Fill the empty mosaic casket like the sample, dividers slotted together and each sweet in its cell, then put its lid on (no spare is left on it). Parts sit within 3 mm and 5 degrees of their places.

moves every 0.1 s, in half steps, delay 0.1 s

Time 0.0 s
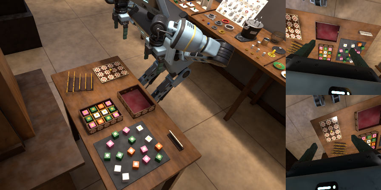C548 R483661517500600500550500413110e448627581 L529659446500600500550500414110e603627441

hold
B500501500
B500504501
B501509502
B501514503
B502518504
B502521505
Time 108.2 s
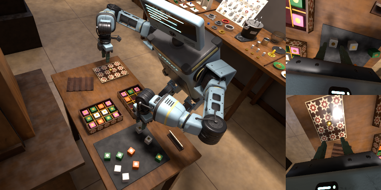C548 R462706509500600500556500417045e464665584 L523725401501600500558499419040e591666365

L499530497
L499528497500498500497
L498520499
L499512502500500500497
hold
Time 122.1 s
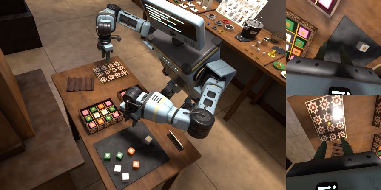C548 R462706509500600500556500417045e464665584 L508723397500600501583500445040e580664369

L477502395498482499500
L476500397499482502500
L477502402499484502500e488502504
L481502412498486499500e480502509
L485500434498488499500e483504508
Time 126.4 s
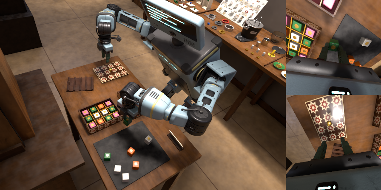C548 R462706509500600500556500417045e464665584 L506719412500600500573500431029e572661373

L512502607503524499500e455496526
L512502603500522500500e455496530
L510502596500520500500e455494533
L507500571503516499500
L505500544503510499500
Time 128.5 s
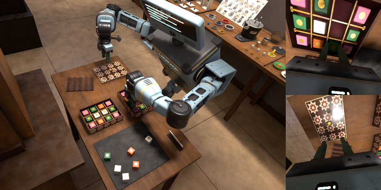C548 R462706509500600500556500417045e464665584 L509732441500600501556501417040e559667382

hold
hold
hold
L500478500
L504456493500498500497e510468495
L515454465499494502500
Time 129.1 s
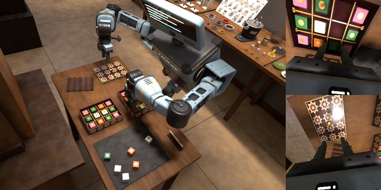C548 R462706509500600500556500417045e464665584 L510727440500600501556501417043e560664381

L531464432500490500500
L543482411500488500500
L545498403498486499500
L546504402498484499500e591502454
L549504401499484497500e593500462
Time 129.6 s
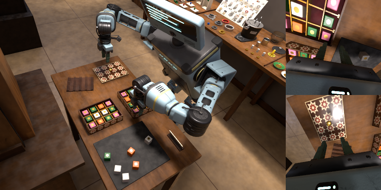C548 R462706509500600500556500417045e464665584 L520723417500600500566500425040e581662369

L548504400499484497500
L546504402500486500500
L544506405500486500500
L542504413498486499500
L532502435498490499500
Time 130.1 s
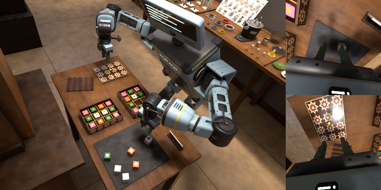C548 R462706509500600500556500417045e464665584 L533724391500600500576500435040e605665362

L519502460498494499500e530498498
L507500481
hold
L500500500
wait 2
L498510503500498500500
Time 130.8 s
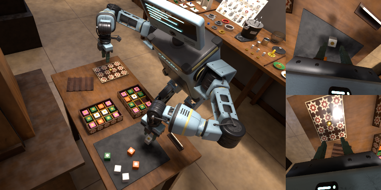C548 R462706509500600500556500417045e464665584 L536724385501600499577499437040e609665362

L495522504
L496530502
L497530501502500501497
L500522500
L500512500500500500497
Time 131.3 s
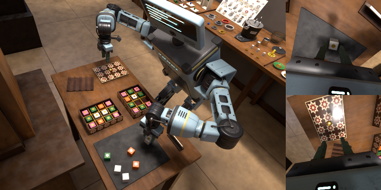C548 R462706509500600500556500417045e464665584 L535731386501600500578500437037e608668362

L500504500
L500500500499500502497
hold
L500500500500500500497
hold
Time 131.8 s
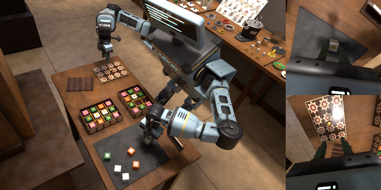C548 R462706509500600500556500417045e464665584 L535731386500600500578500437030e608668362

L500500500500500500497
L500496500
L500480500
L500460504500500500497
L495442518500502500500e490472501
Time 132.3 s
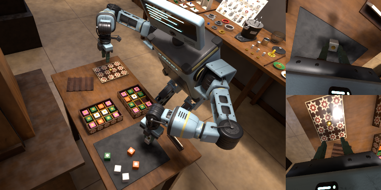C548 R462706509500600500556500417045e464665584 L535727386500600500578500437029e608667362

L491438540500506500500e477464507
L483460567500510500500
L476488589500512500500
L473500597501514498500
L474502600501514498500
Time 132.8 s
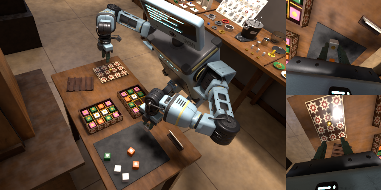C548 R462706509500600500556500417045e464665584 L531718402500600499573500431029e596661364

L474502600502514501500
L474504600502514501500e420488529
L475502598502514501500
L475500598502514501500
L476502594500512500500
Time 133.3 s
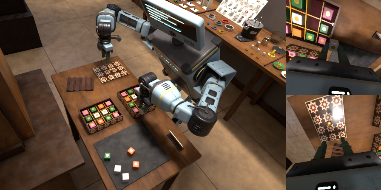C548 R462706509500600500556500417045e464665584 L523719433500600501562501421029e573659373

L477502585500512500500
L483502563502508501500
L490500538502504501500
L495500516
L500500504500502500500e499492502
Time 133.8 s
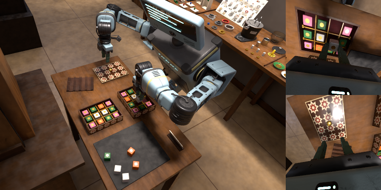C548 R462706509500600500556500417045e464665584 L519719447500600501557501417029e560659382

hold
hold
hold
L500514500
L500528500
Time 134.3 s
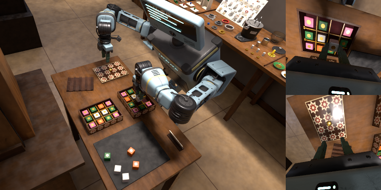C548 R462706509500600500556500417045e464665584 L519720448499600501556501417029e560658382

L500540500
L500544500
L500540500
L499532502
L500518500
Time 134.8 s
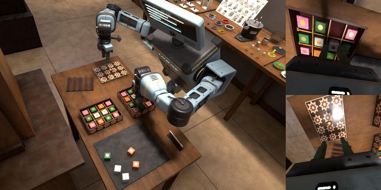C548 R462706509500600500556500417045e464665584 L519730448500600501556501417029e559665382

L500508500500500500514
hold
hold
hold
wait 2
L500478500
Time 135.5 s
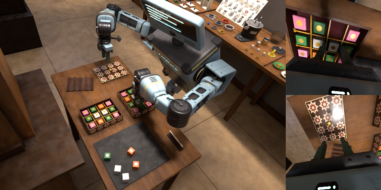C548 R462706509500600500556500417045e464665584 L519732448500600501556501417043e559665382

L499458494500498500497
L498454466500496500500
L497462434500492500500e548478466
L495480411500490500500e561486461
L493496400500488500500
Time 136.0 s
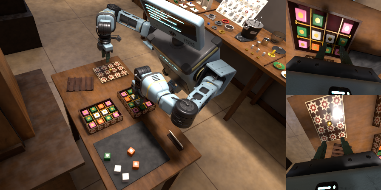C548 R462706509500600500556500417045e464665584 L518722438499600501559501420040e568660376

L491502395500486500500
L491502395498486499500
L493504396498488499500
L493504396500488500500e549502479
L493502396500486500500
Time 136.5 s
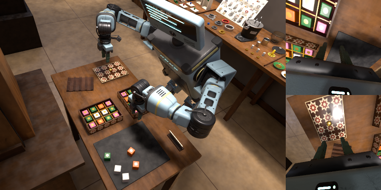C548 R462706509500600500556500417045e464665584 L516723409500600501569500427040e584663368

L491502395498486499500
L491504395498488499500
L492502398499488502500
L493502403499488502500
L493502410498488499500
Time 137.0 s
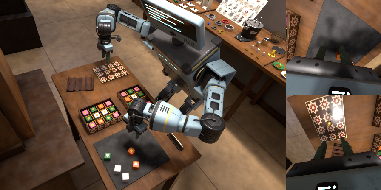C548 R462706509500600500556500417045e464665584 L514724378500600500578500437040e591665365

L494502435498492499500e500500500
L497502460499494502500e500492500
L499500480e500494500
hold
hold
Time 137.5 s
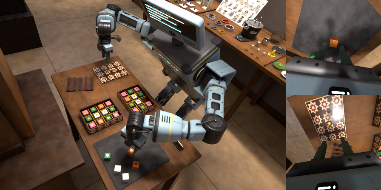C548 R462706509500600500556500417045e464665584 L514724367500600500581500441040e591664365

hold
hold
L500512500500498500500
L500526500
L501532498501498498500
L500530500500498500497
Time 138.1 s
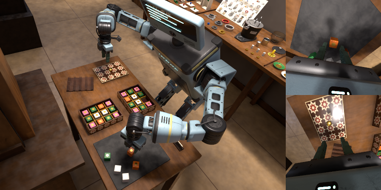C548 R462706509500600500556500417045e464665584 L514729367501600500582500442040e591667365

L500522500
L500510500
L500502500500500500497
hold
L500500500500500500497
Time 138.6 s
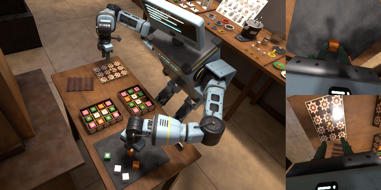C548 R462706509500600500556500417045e464665584 L514732367500600500582500443034e591668365

hold
L500500500500500500497
hold
R502502501500496500500 L500496500500500500497
R504510505500474500500 L500478500
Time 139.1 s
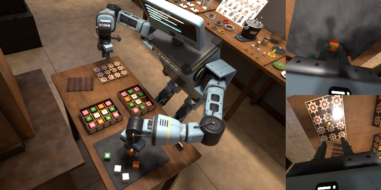C548 R462706509500600500556500417045e464665584 L514732367500600500582500443030e591668365

R506520509500452500500 L501458503
R508524510500442500500 L504440519500502500497
R510524511500440500500 L509438541501506498500
R510524511500438500500 L512458570500510500500e503476502
R510524511500438500500 L516488593500510500500e499486502
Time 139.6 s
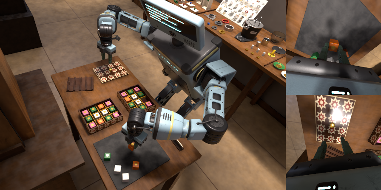C548 R464712512500600500591500458045e465668588 L515718376500600500579500439029e592662365

R510526511500438500500 L520500603501512498500e491492504
R507526512499440502500 L519502605501512498500e488492504
R509524513500440500500 L517502603500512500500
R510524511502438501500e506500513 L517502603502512501500
R510524511502438501500 L518502602502514501500
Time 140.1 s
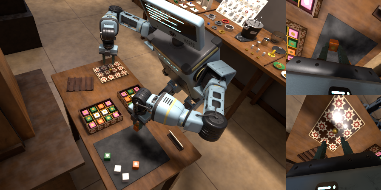C548 R467718515500600500600500509045e467670591 L520719402500600500573500432029e588660367

R508524510500440500500 L520502603501514498500
R508522510500446500500 L517502603501512498500
R506518509500454500500 L517502603502512501500e449488524
R504510505500472500500 L518502602502512501500e442488532
L519500600501512498500e435490539
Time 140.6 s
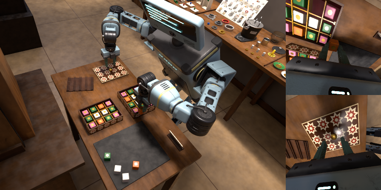C548 R469724517500600500583500555045e469671594 L525719430499600500564501423029e574658373

L517502599501512498500e436488540
L516502591502512501500
L511500564502508501500
L506498539500504500500
L503500518
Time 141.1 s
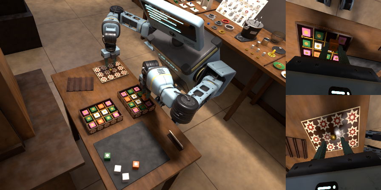C548 R469724517500600500582500557045e469672594 L529719454500600501556501417029e560656383

L501500506
hold
hold
hold
L498514499502500501500
L498530499
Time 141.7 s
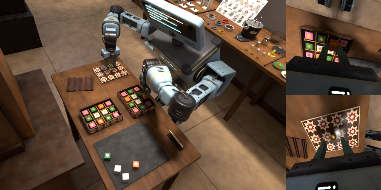C548 R469724517500600500582500557045e469672594 L529720454499600501556501417029e559657383

L500540500
L500544500
L500540500
L499532502
L500520500
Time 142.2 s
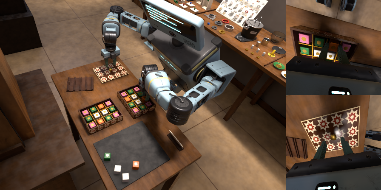C548 R469724517500600500582500557045e469672594 L529731454499600501556502417029e558663383

L500508500500500500514
hold
hold
hold
hold
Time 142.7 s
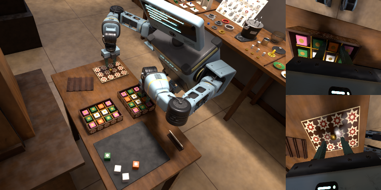C548 R469724517500600500582500557045e469672594 L529732454499600502556502417043e558664383

hold
R500516500 L500480500
R500530500500502500500 L502460497
R500540500 L505440484
R500542500 L510432466e539456480
R500534500501500498500 L516446439
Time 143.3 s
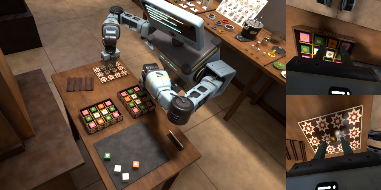C548 R469731517500600500583500556045e469674594 L529722452499600501556502417043e563657380

R501522498501500498460 L520466418
R501510498500500500460 L522478407
R500502500499502502460 L524480406
R499500502500502500471 L524480406498500499500e592498464
R500500500500500500500 L522478407
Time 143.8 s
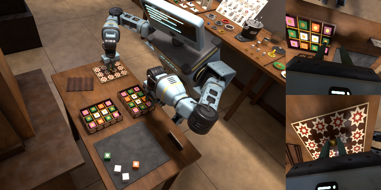C548 R469735517500600501583499555023e469675594 L536713426499600501556501417043e587656367

L522478407
L523480408
L521482411
L519482422
L513486442
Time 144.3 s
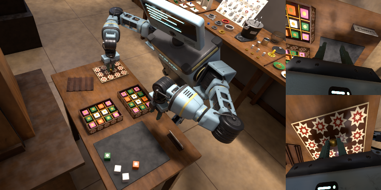C548 R469735517500600500583500555023e469675594 L542707402500600501556501417043e609659363

L508492465
L504498483
L500500496
hold
hold
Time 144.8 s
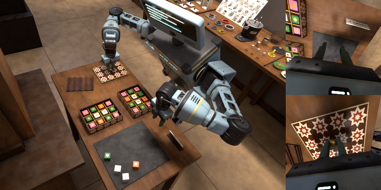C548 R469735517500600500583500555023e469675593 L543706397500600501556501417043e612659363

R500482500
R500462500
R501438498
R503422495500502500500
R513428480500512500500
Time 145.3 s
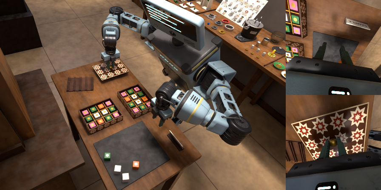C548 R469723517500600500584500555023e469672593 L543706397500600501556500417043e612659363

R525448464500524500500
R540472445499538502500e466482438
R550492430499548502500e461482420 Le502494501
R556502424499552502500e461488406
R557504422499554502500e465488399
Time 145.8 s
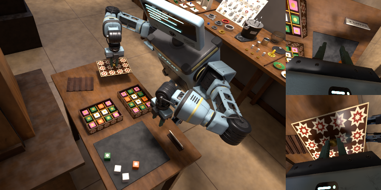C548 R480716501498600500598501521023e459667575 L543706397500600501556500417043e612659363

R557504422497556501500
R557502422497556501500
R556502424499554502500
R556504424498554503500
R556504424496554502500e507490388
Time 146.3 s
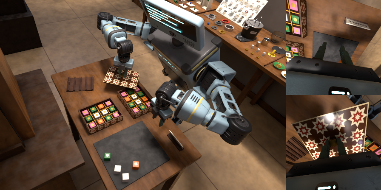C548 R494718482496600500597504474023e455665544 L543706397500600501556500417043e612659363

R556502424497554501500e516486394
R556502424497554501500e521490397
R554502423496552502500e530488398
R550506433499548502500
R542498442499542502500 L500496500499500502500
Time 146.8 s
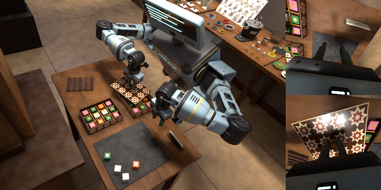C548 R509719461494600501572505431023e462662515 L543706397500600501556500417043e612659363

R530502460497530501500
R518500476497518501500
R506500490500508500500
hold
hold
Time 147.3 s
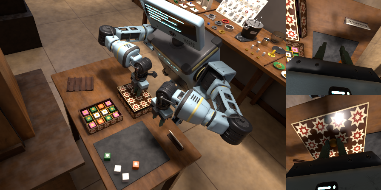C548 R515719453494600501557505418023e465662508 L543706397500600500556500417043e612659363

hold
R500506500
R501514498499502502500
R501514498
R503510499
R506508499
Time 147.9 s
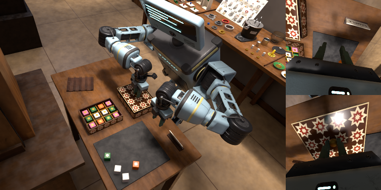C548 R515722453493600501556505417023e465664507 L543706397500600500556500417043e612659363

R508506498499500497500
R506504499499500494500
R502506501500500493500
R500506500500500493500
R498506499500500493500
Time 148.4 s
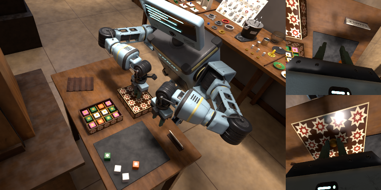C548 R516724453497600501556502417023e464666508 L543706397500600500556500417043e612659363

R498506499
R498504499
hold
hold
R498504499500500500522
hold
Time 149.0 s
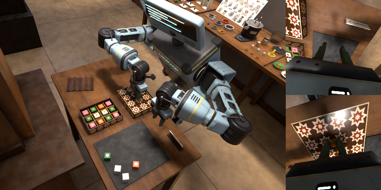C548 R516725453500600500556501417024e464667509 L543706397500600500556500417043e612659363

hold
hold
R501490503
R501472503
R498446503e500462507
